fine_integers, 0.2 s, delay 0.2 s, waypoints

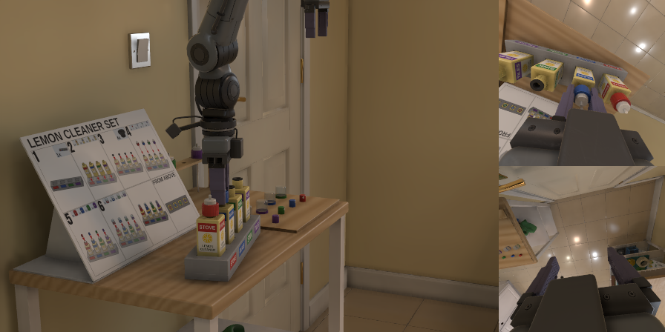R 348 -394 410, 0 0 -100, 0 -100 0, 94. L 202 542 134, 0 0 -100, -30 95 0, 30. Base. Camera -476 1834 505, 42 -88 -21, -90 -43 -1
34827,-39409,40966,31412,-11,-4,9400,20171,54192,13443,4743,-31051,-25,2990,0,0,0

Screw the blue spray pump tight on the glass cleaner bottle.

34843,-39384,40915,31412,-11,-1,9400,20166,54157,13438,-8881,-30130,-65,1290,19,-32,-1
